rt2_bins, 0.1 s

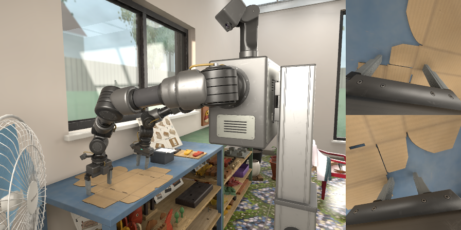R 698 -172 18, 17 0 -99, 99 1 17, 50. L 673 171 19, 14 -7 -99, 0 -100 7, 110. Base. Camera -152 871 447, 52 -85 -10, -86 -52 -1

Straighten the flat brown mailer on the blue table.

0 125 128 127 128 128 128 138 126 128 128 128 128 128 0 128 128 128
